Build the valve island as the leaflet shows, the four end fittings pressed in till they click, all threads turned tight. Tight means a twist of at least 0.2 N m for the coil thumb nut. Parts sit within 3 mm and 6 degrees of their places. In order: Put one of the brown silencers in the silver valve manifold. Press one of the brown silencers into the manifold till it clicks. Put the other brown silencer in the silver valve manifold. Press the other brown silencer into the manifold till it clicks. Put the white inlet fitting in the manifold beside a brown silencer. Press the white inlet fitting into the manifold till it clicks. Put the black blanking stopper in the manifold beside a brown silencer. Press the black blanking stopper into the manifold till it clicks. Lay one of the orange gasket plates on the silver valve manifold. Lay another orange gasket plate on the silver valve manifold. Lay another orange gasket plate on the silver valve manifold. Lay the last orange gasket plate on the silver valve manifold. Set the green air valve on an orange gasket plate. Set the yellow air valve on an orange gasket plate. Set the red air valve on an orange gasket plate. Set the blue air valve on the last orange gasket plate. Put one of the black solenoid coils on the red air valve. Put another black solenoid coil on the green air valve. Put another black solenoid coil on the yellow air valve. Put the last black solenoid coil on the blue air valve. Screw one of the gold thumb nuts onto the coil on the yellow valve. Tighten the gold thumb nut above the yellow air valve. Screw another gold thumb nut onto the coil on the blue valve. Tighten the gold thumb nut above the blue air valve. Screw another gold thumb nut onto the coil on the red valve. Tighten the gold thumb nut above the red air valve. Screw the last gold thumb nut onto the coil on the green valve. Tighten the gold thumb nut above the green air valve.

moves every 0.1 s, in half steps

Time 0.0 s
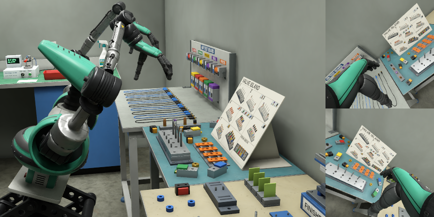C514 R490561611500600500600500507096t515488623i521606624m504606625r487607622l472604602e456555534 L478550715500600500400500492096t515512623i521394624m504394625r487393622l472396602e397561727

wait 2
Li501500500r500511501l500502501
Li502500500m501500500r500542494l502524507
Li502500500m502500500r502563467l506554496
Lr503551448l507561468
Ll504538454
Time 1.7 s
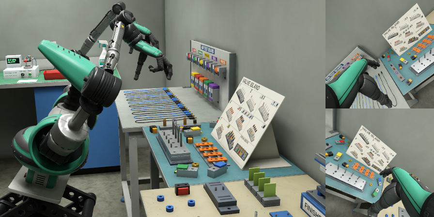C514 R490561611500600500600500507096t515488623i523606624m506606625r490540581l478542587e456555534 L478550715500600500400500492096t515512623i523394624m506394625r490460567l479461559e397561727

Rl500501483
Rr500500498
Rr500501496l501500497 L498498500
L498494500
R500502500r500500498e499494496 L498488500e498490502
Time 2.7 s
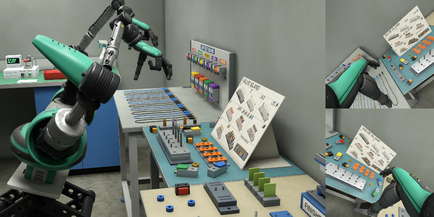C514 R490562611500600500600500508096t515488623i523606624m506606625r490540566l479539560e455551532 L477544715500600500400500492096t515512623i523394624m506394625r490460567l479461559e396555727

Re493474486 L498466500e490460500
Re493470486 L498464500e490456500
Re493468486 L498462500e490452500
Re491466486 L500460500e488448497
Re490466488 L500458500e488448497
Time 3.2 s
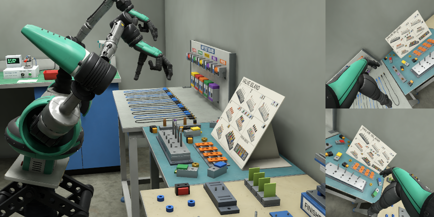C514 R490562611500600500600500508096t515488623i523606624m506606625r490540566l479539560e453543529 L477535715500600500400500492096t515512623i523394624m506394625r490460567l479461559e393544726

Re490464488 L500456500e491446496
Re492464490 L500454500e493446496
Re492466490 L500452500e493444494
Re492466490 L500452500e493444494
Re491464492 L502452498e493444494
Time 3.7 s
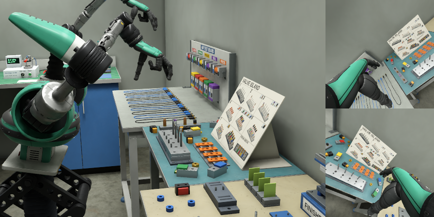C514 R490562611500600500600500508096t515488623i523606624m506606625r490540566l479539560e450534526 L477523715500600500400500492096t515512623i523394624m506394625r490460567l479461559e391530725

Re493464492 L502452500e495444495
Re493464494 L500452500e495446497
R502500500e493464494 L500454500e495448497
Re493464494 L500456500e495448497
Re495466497 L502458500e495450497
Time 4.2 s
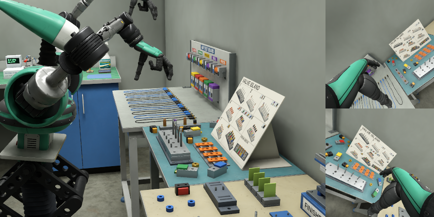C514 R490562611500600500600500508096t515488623i523606624m506606625r490540566l479539560e448525525 L477511715500600500400500492096t515512623i523394624m506394625r490460567l479461559e389517724

Re495466497 L502458500500500500500e495450497
Re495466497 L502460500e497452497
Re497466497 L500460500e496454499
R498498500e496466499 L500464500e496456501
Re496466499 L500466500e493458503
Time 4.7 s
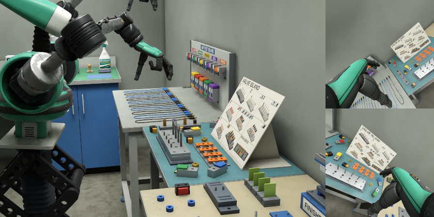C514 R490562611499600500600501508096t515488623i523606624m506606625r490540566l479539560e447517524 L477502715500600500400500492096t515512623i523394624m506394625r490460567l479461559e388505723

Re498470500 L502472500e496462501
Re500476500 L502474500e498468500
Re500482500 L502478500e500476500
R502498498e500486500 L500482498e502480498
R500496500e500488500 L500484498e502484498
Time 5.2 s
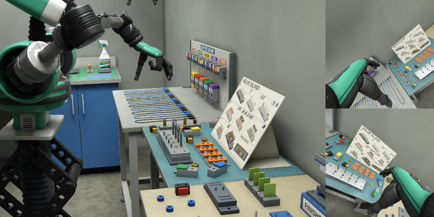C514 R490562611499600500600501508096t515488623i523606624m506606625r490540566l479539560e447511524 L478495715500600500400500492096t515512623i523394624m506394625r490460567l479461559e387497724

Re500492500 L500488500500500502500e502488498
hold
L500498500
hold
hold
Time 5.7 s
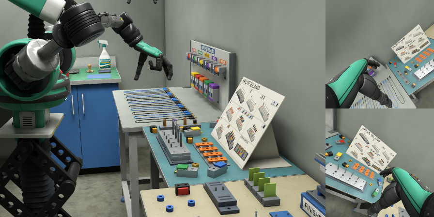C514 R490562611499600500600501508096t515488623i523606624m506606625r490540566l479539560e447510524 L478494715499600500400499492096t515512623i523394624m506394625r490460567l479461559e388496723

hold
hold
hold
L497502505500498498500
L495508513500496498500
L493516525498492500500e484510509
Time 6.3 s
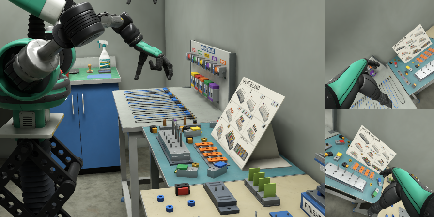C514 R490562611500600500600500508096t515488623i523606624m506606625r490540566l479539560e447510524 L478495716500600500400500491096t515512623i523394624m506394625r490460567l479461559e387497724

L490524537498490500500e479512510
L486534544496488499500e472518515
L485544550496486499500e467526520
R500498500 L485556552494484499500e464532523
L487568552494484499500e464542527
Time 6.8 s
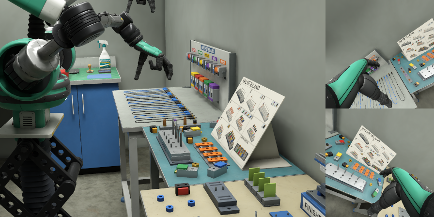C514 R490561611500600500600500508096t515488623i523606624m506606625r490540566l479539560e447510524 L475504727501600496402500480096t515512623i523394624m506394625r490460567l479461559e380502728

L488582547492486500500e465548527
L492594537490488500500e467554528
L499604524488492499500e471562529
L505610507487496501500e478562526
L505612495491502502500e485560523
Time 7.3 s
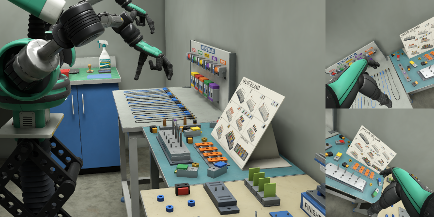C514 R490561611500600500600500508096t515488623i523606624m506606625r490540566l479539560e447510524 L474528734502599487404498471096t515512623i523394624m506394625r490460567l479461559e373516736

L504608489499508504500e488556520
L504604482503514503500e492554517
L505602475505518503500e497550514
L508598461507520504500e503550513
L511590449508524502500e508548512
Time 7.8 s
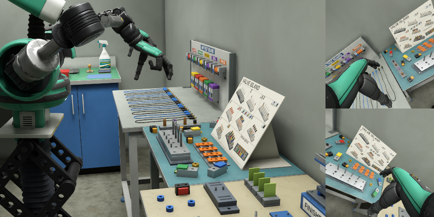C514 R490561611500600500600500508096t515488623i523606624m506606625r490540566l479539560e447510524 L475557727498599489401496485096t515512623i523394624m506394625r490460567l479461559e371530740

L513582439508526500500e512544511
L513572431506528499500e516538510
L510564426506528499500e519532508
L505556428507528497500e519530506
L505546429505526497500e517526506
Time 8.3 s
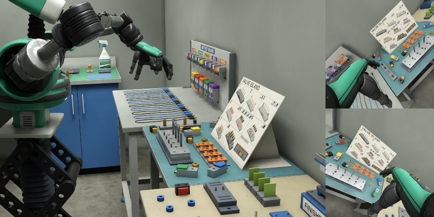C514 R490561611500600500600500508096t515488623i523606624m506606625r490540566l479539560e447510524 L477573712497600495400497507096t515512623i523394624m506394625r490460567l479461559e375539742

L502536435505524497500e518518504
L500530443505520497500e516512503
L498524451505518497500e513512505
L498518461503514497500
L498512473502510498500
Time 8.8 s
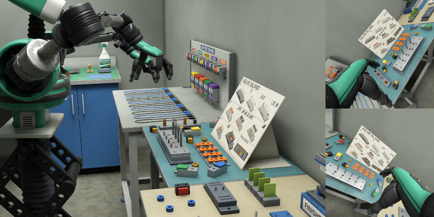C514 R490561611500600500600500508096t515488623i523606624m506606625r490540566l479539560e447510524 L477580698500600500403500524096t515512623i523394624m506394625r490460567l479461559e379543743

L497508483500506500500
hold
hold
hold
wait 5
R500506480500498500500 L509516508500504500500t500496501i501507501m500504500
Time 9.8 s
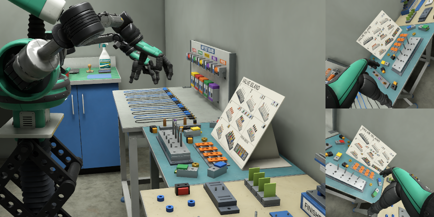C514 R490561611500600500600500508096t515488623i523606624m506606625r490540566l479539560e447510524 L477581696500600500404500527096t515512623i523394624m506394625r490460567l479461559e380543743

R499514455500494500500 L521534515500510500500t500490501i501513501m500510500
R500524424500488500500 L536558524500516500500t500489501i500514501m500512500
R500528404500484500500 L547572530500520498500t500487500i500512500m500512500
R501532392500482500500e433558404 L552584536502522498500t500488500i500511500m500512500
R499534389498482500500e421560409 L553588540502522498500t500487500i500511500m500512500
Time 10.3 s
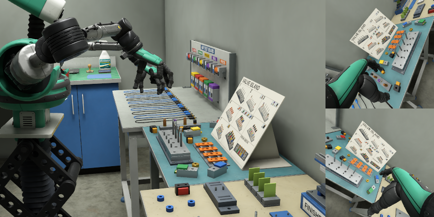C514 R490567592500600500598500518096t515488623i523606624m506606625r490540566l479539560e437520506 L486596702500600500408500540069t515496624i524414626m506410625r490460567l479461559e386545743

R499534389498482500500 L553588540500522500500t500487500i500511500m500512500
R497534389500482500500 L553590540500522500500t500488500i500512500m500512500
R500534387500484500500 L549584537500522498500t500490500i500512500m500512500
R500536387500484500500 L540578531500518498500t500491500i500506500m500511500e549522490
R499534391498482500500 L526560520500512498500t500492500i500504500m500505500
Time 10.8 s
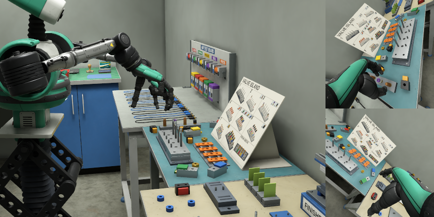C514 R490576565500600501595500533096t515488623i523606624m506606625r490540566l479539560e414539489 L499618711499600499417500556034t515479624i524431626m506429625r490460567l479461559e399552741

R499530402498484500500 L514540509t500497500m500504500
R498524422498488500500 L503524503m501500500
R499514447500492500500 L500508502t500494499i499505499m500505499r500499499
R500506471 Lt500498500i500501500m500501500
Lt500494499i500503499m500503499r500500499
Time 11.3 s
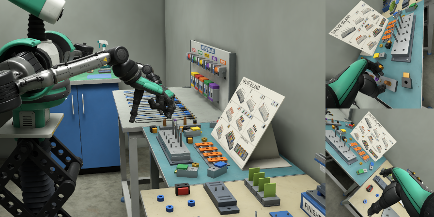C514 R490581547501600501591499541096t515488623i523606624m506606625r490540566l479539560e400547486 L500623712500600500418500558023t515472624i523435625m506434625r490460566l479461559e402554740

R500500500498498500500 Lt500502500i500498500m500499500r499500500
Li500498500
hold
hold
hold
Lr501500500
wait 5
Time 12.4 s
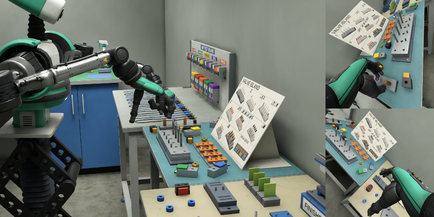C514 R490581547501600500591499542096t515488623i523606624m506606625r490540566l479539560e401547486 L500623713500600500418500558026t515474624i524433625m506433625r491460566l479461559e402554740

L500516500
L498534500
L498546500
L498544502
L500534502
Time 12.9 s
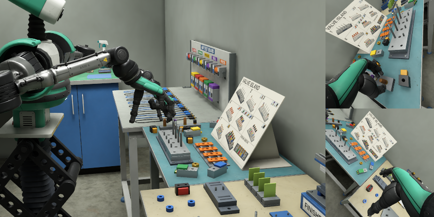C514 R490581547501600500591499542096t515488623i523606624m506606625r490540566l479539560e401547486 L500632713500600500418500558026t515474624i524433625m506433625r491460566l479461559e403556740

L500524500
L500512500
hold
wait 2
Lt500496500i500504500m500504500
hold
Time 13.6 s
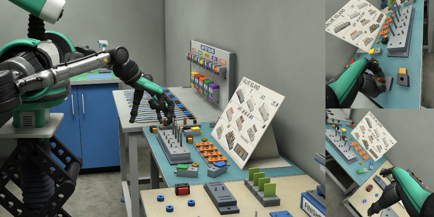C514 R490581547501600500591499542096t515488623i523606624m506606625r490540566l479539560e401547486 L500634713500600500418500558023t515472624i524434625m506435625r491460566l479461559e404557739

Li500504500m500504500
Lt500497500i500504500m500504500
Lt500497500i500504500m500504500
Li500505500m500504500
Lt500497500i500505500m500504500
Lt500497500i500505500m500504500
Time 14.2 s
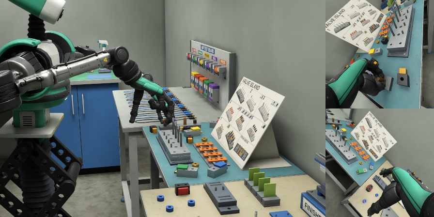C514 R490581547501600500591499542096t515488623i523606624m506606625r490540566l479539560e401547486 L500634713500600500418500558011t515468624i524442625m506442625r491460566l479461559e404557739

Lt500496500i500505500m500505500
Lt499500500i500502500m501500500
Lt500493498i499503499m500502499
Lt501487496i499505498m500505497r500500497l500500498
Lt502482494i498507497m499508496
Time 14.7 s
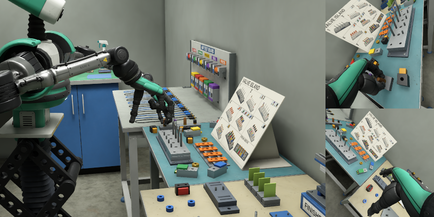C514 R490581547501600500591499542096t515488623i523606624m506606625r490540566l479539560e401547486 L500634713500600500418500558008t515466624i524445626m506443625r491460565l479461559e404557739

Ll501500497
L500490500i498508497m499509496r499500497l501499497
L500472500
L502454490r500500497l500500498
L506444473500496500500r500499497l500500498
